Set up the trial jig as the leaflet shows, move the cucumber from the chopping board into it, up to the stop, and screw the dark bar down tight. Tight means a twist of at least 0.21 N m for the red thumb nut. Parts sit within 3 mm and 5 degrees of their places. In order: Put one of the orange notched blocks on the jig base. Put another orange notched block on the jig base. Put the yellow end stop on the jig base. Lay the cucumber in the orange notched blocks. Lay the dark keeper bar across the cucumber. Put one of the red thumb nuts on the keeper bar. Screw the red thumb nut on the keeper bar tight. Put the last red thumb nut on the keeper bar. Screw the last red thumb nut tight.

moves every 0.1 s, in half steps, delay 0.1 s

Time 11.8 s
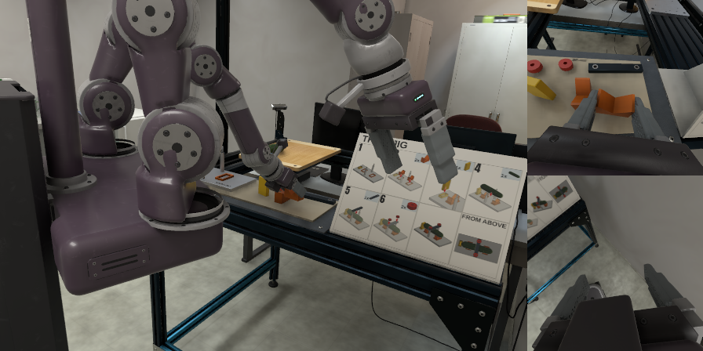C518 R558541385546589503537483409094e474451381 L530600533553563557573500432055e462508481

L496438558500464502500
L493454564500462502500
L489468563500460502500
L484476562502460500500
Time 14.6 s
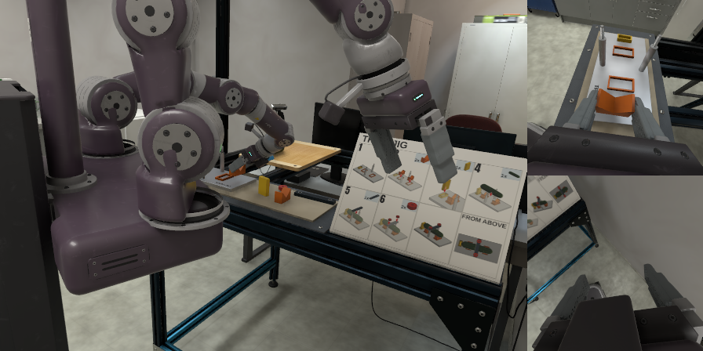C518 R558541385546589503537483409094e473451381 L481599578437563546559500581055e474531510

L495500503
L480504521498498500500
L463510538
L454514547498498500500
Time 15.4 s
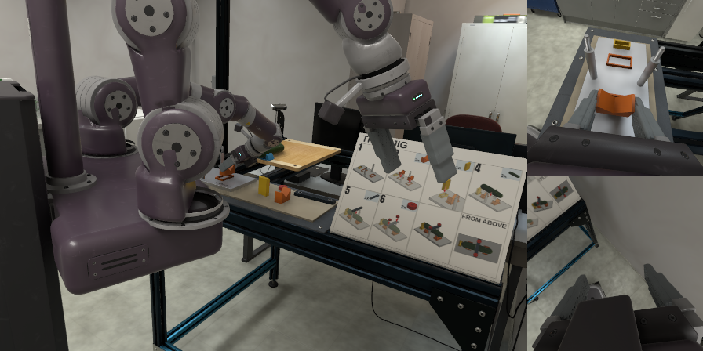C518 R558540386546589503537483409094e473451381 L471603590436564543557502582055e467539517

L498522502
L500518498
hold
hold
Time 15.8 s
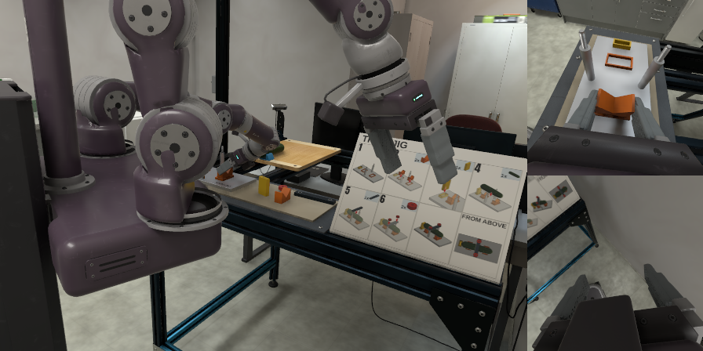C518 R557540385546589503537483409094e474451381 L469606592435562544556500583055e466546517

hold
L502492502
L500480500
L502472500
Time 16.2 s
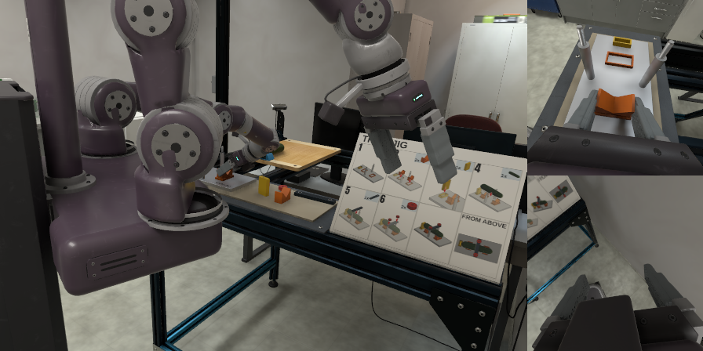C518 R558541385546589503537483409094e474452381 L469607592435563543556502583056e466546517

L502472500
hold
L497492495
hold
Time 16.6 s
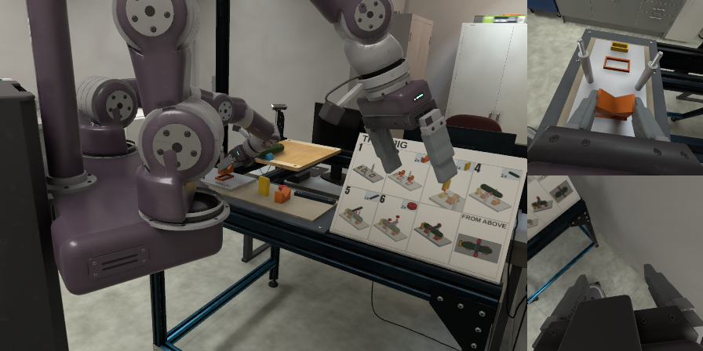C518 R558541386546589503537483409094e473451381 L470603592436563543557502582055e467540518

hold
hold
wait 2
L499496496
hold
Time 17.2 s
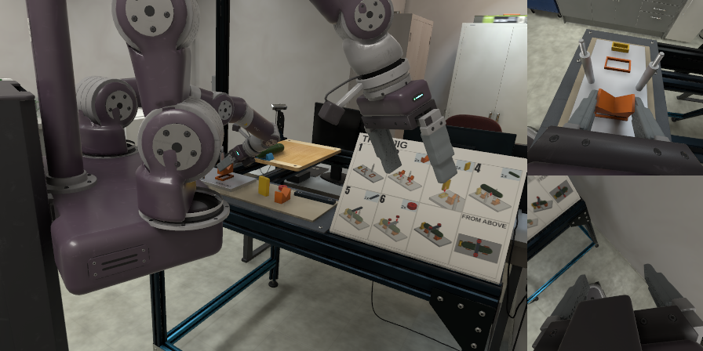C518 R558541386546589503537483409094e473451381 L469603592436563543557502582055e467540518

hold
hold
L496510497
L494522499
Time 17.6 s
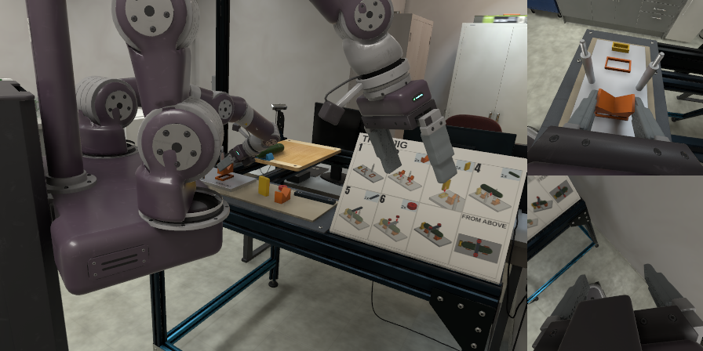C518 R558541386546589503537483409094e473451381 L469603592436563543557502582055e467539518

L494526499
L498520498
L498510498500500500500
hold
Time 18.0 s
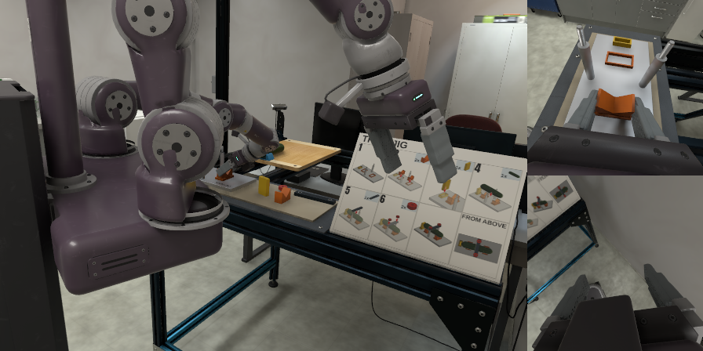C518 R558540386546589503537483409094e473451381 L469607592435563543556502583055e466545517

hold
hold
L498504498498500500512
hold
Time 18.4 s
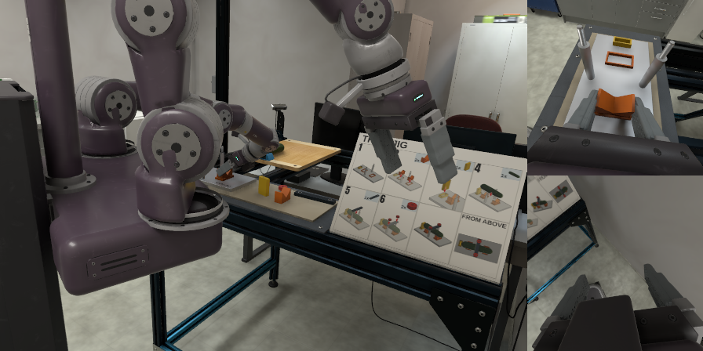C518 R558541385546589503537483409094e474451381 L469607592435563543556502583056e466546517

hold
hold
hold
hold
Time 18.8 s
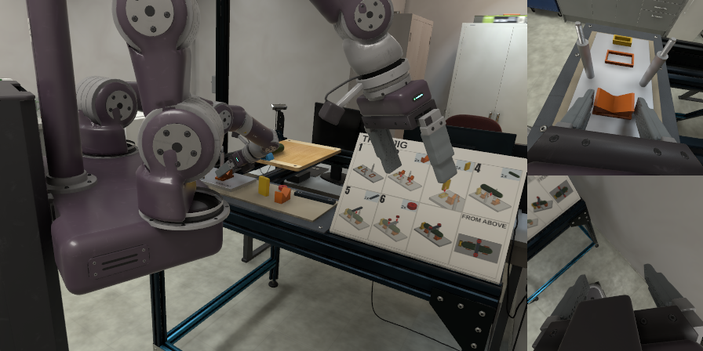C518 R558541386546589503537483409094e473451381 L469608592435563543556502583067e466546517

hold
hold
L508470491500502500500
L519444485500506500481
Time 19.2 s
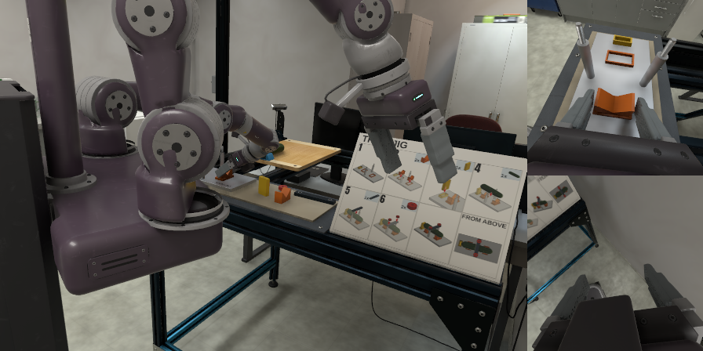C518 R558541386546589503537483409094e473451381 L469608591435563542556502582067e466546517

L528438478500516498500
L531448473500528500500
L536460469500534500500
L538474466500534498500
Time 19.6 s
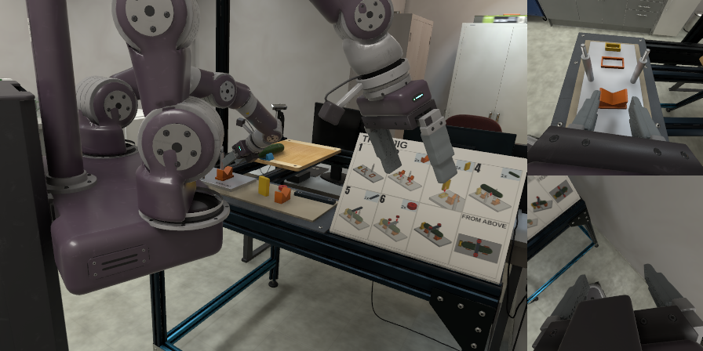C518 R558541385546589502537483409094e473451381 L476596587443563553569502572048e469527514

L538482464500534498500
L540486464500534500500
L541488462498534500500
L539490460498536500500
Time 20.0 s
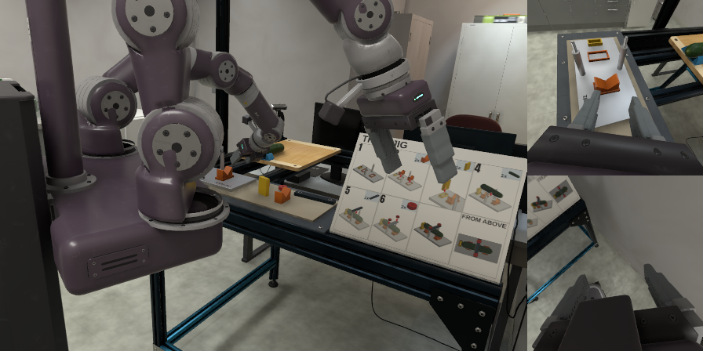C518 R558541385546589502537483409094e474451381 L485593579459563566585501552048e470514506

L537490460500536500500
L537490458500534498500
L536492457500534498500
L536496457500536500500
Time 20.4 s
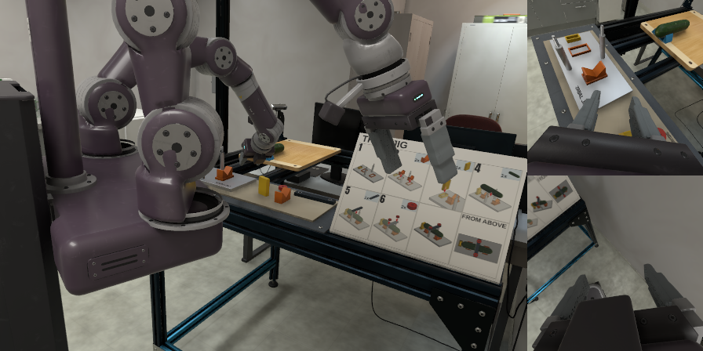C518 R558541385546589502537483409094e474451381 L494591570478563574596501527048e469506498

L534498457498536500500
L532498455498536498500
L532498453500536498500
L532500453500536500500
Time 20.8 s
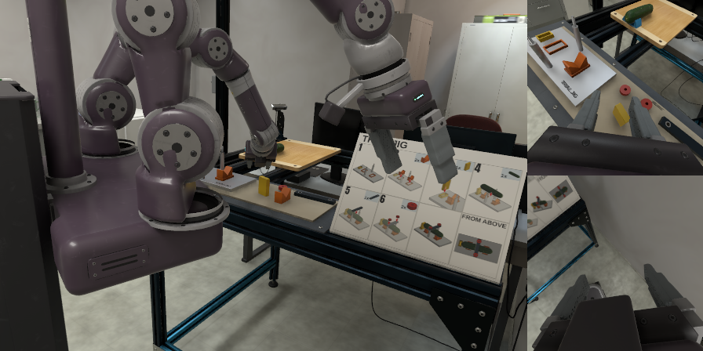C518 R558541385546589502537483409094e474451381 L501591561497563577600501503048e467501491

L530502454500536500500
L528504454498536498500
L528506454498536498500
L524510453500536498500
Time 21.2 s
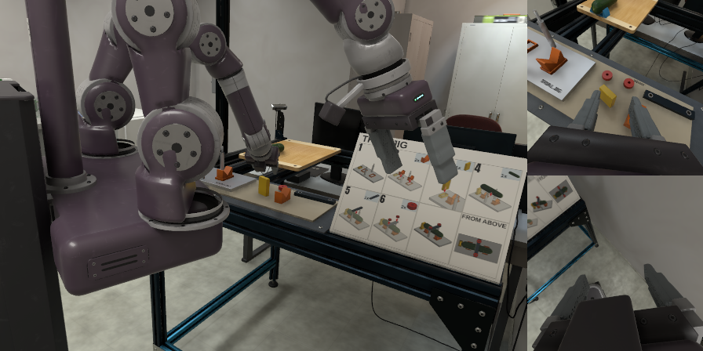C518 R558541385546589503537483409094e474451381 L508592551518563575597501476048e464499486

L522514453500536498500
L522520455498534498500
L516526466498530498500
L510528479500522498500
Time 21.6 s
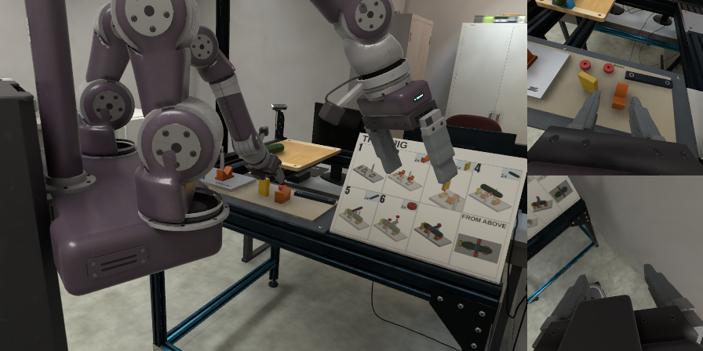C518 R558541385546589503537483409094e474451381 L514596539539563567586500450048e460500482

L504516490500512498500
hold
L498498500
L498498500500500500500
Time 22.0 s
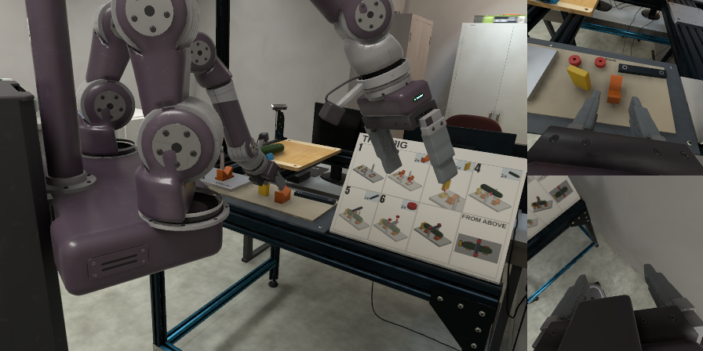C518 R558541385546589503537483409094e474451381 L514599537544563564582500443048e459503482

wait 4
L498498502
hold
L498498502
hold
hold
hold
L507520507
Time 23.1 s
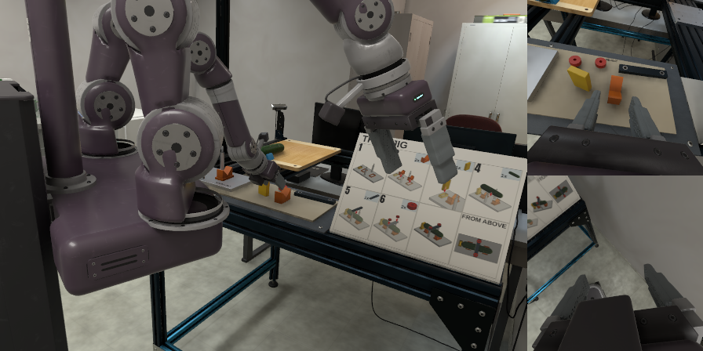C518 R558541385546589503537483409094e474451381 L514599538544563564582500443048e459504482

L513538516500498500500
L516542523
L516536523500498500500
L513530520
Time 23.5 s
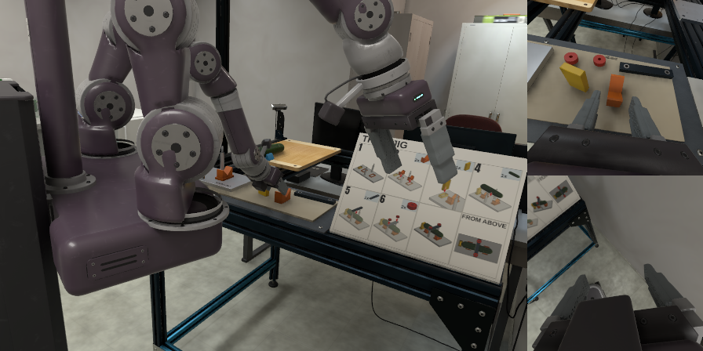C518 R558541385546589503537483409094e474451381 L517605540543563564583500444048e462510485

L510526516
L505514509
hold
hold
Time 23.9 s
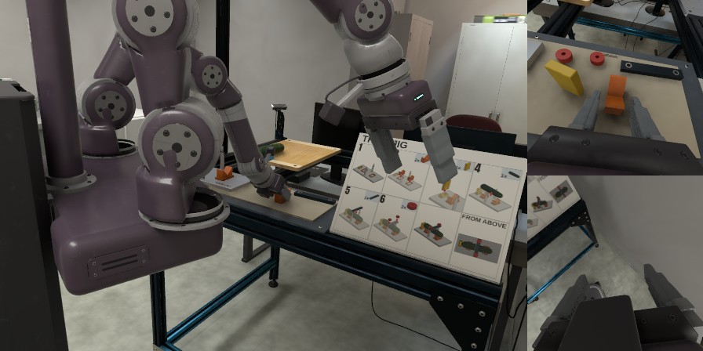C518 R558541385546589503537483409094e474451381 L520611545543563565583500444048e465516488

hold
hold
L498498500500500500460
L498498500500500500460
L498498500500500500462
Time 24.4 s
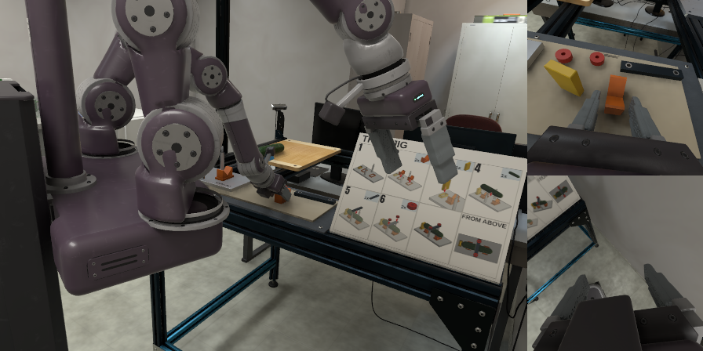C518 R558541385546589503537483409094e474451381 L520612545543563565583500444038e465516488

hold
L498482500
L498454500
L494432501498500500500
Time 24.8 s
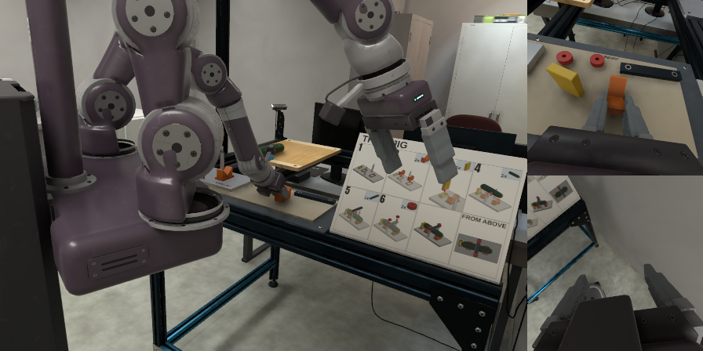C518 R558541385546589503537483409094e474451381 L520609545543563564583500444027e464515488

L487420504496502501500
L474418510493504505500
L452420518488502508500
L435428528484502512500
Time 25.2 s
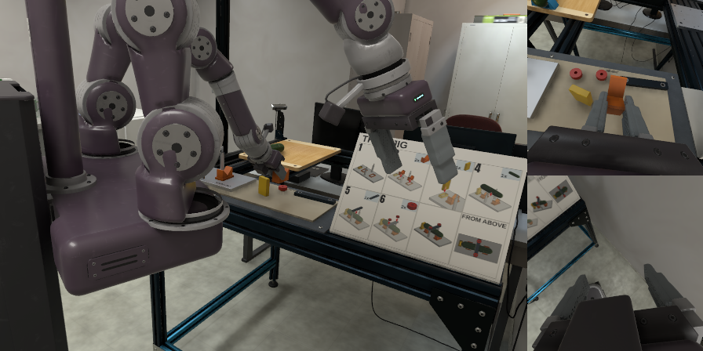C518 R558541385546589503537483409094e474451381 L516592546543566561582500443027e458501486

L422436532482500513500
L413444534480498513500
L411450536482498513500
L412454542484498512500
